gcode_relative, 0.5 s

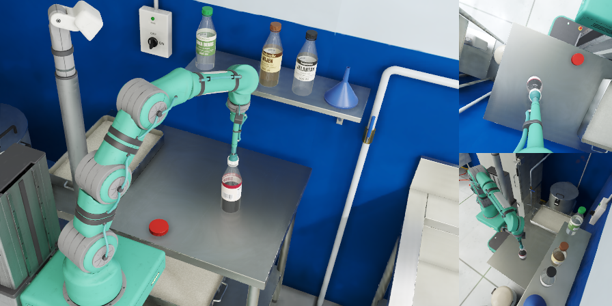R 256 543 224, -1 1 -100, -87 -50 1, 0. Camera 664 -753 1365, -24 73 -64, 93 36 6

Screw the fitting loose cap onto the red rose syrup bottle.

G91 G1 X5.7 Y-0.1 Z-2.0 A0.0 B0.2 C-0.1 S40.0
